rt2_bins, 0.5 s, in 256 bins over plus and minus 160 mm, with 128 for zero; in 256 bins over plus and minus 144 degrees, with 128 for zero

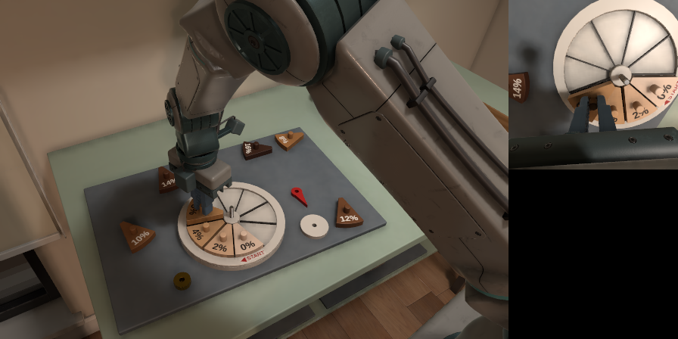R 571 100 65, 0 0 -100, -97 -25 0, 12. Base. Camera 110 333 639, 58 -44 -69, -59 -81 3

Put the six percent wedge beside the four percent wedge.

0 128 129 119 128 128 128 255 128 128 128
